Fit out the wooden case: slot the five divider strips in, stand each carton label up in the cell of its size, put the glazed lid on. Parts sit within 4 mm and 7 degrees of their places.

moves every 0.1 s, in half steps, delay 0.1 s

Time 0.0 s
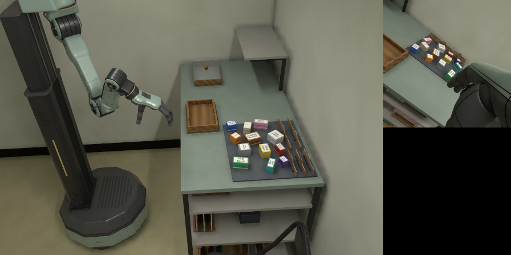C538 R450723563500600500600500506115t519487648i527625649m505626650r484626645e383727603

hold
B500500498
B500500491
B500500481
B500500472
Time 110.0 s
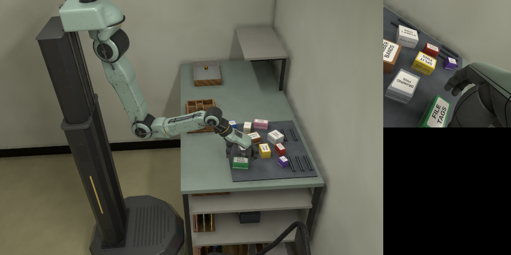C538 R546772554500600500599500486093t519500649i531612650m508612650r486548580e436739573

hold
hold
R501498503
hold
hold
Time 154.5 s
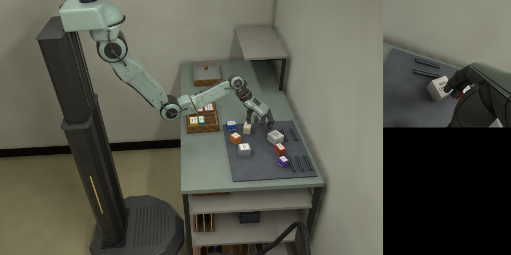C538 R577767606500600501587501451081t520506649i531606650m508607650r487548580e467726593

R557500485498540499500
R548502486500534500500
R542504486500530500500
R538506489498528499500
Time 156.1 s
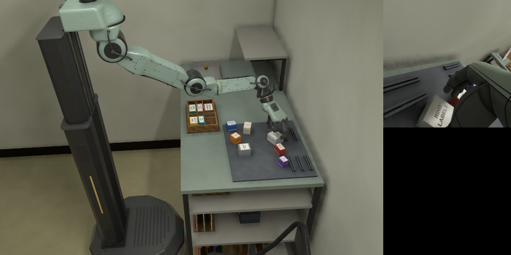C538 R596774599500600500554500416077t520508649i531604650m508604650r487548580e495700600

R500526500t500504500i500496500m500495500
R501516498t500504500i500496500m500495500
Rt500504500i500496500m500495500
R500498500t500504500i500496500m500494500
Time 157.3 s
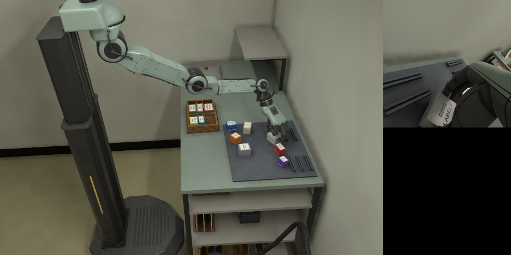C538 R596778599500600500554500416057t520516648i531593650m508592650r487548578e496697600

R500452500i499496500r500500496
R497434501500498500500i500496500r500500497
R493426502500494500500r500500497
R485442507500486500500r500500497
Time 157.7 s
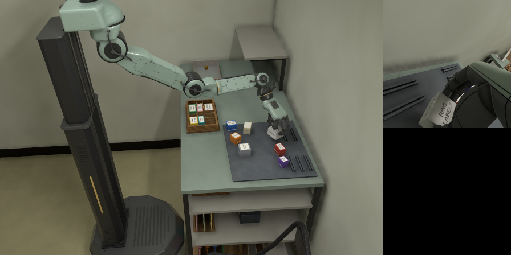C538 R596765599501600500555500417057t520516648i531592650m508592650r487548574e492703599

R472470513500476500500r500501497
R464488516499468502500
R461492517499466502500t500508500r500501497
R454494519500460500500
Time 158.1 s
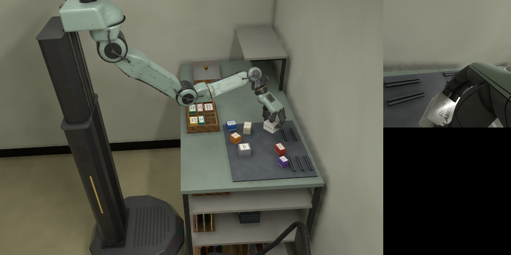C538 R589760603500600500572500431057t520516648i531592650m508592650r487549570e481715597

R447498523500452500500
R441502525502446501500r499501498
R436502527502442501500
R434502528500440500500
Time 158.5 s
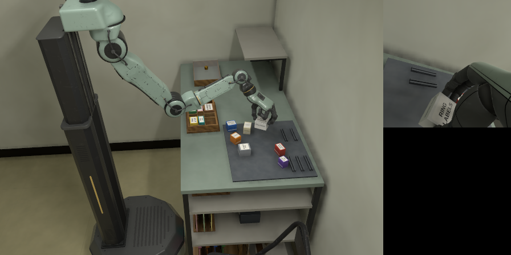C538 R578760607501600500592500460057t520516649i531592650m508592650r486550568e470724594

R433502530499438502500r500501500
R434502528501438503500
R434502528502438501500
R434502528502438501500
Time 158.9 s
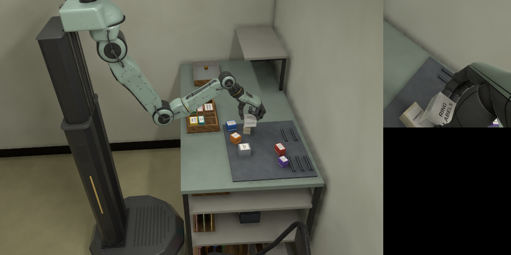C538 R561760615501600500599499512057t520516649i531592650m508592650r486551568e453734587

R433502530501440503500
R434502528501440503500
R434502528501438503500
R434502528501438503500
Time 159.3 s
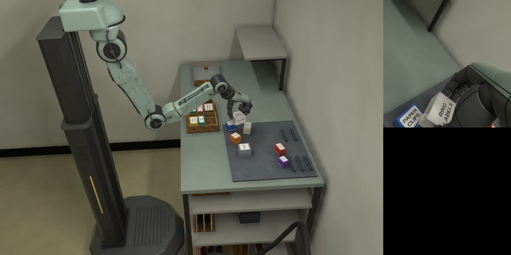C538 R546760622501600500583499556057t520516649i531592650m508592650r486551568e446737584

R434502528501440503500
R436500529501440503500
R433502530500438504500
R433504530500438504500
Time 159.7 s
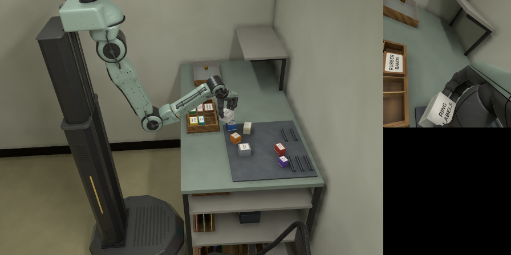C538 R531760628501600500548500587057t520516649i531592650m508592650r486551568e443737584

R436502529500440504500
R438502528500442504500
R441504527501446503500
R456516520501460503500
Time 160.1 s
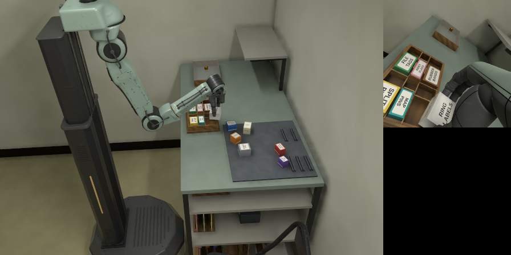C538 R517761635501600500506500600057t520516649i531592650m508592650r486551568e443737585

R474530512500476504500
R487526506499488504500
hold
hold
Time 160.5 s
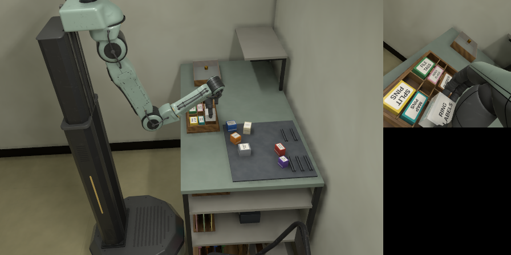C538 R513765636500600500494500600057t520516649i531592650m508592650r486551568e443737585

hold
R500498500500498500500
R500500500501496498500
R500506500
R500512500
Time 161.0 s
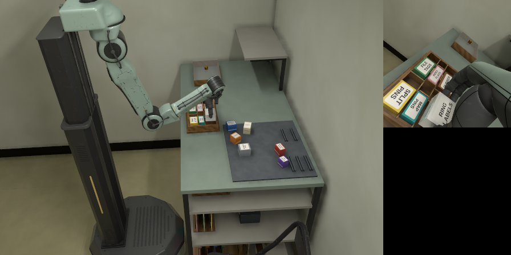C538 R514765636500600500493500600057t520516649i531592650m508592650r486551568e443737585

R500518500
R500522500
R500530500
R500534500
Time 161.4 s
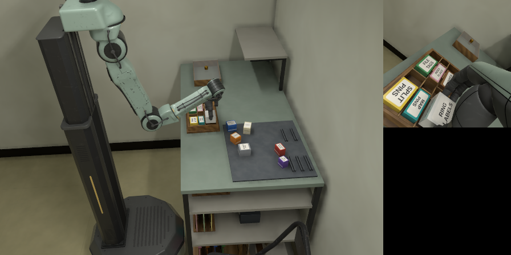C538 R514770636500600500492500600057t520516649i531592650m508592650r486551568e441738585

R499532497
R501524498
R500514500
hold
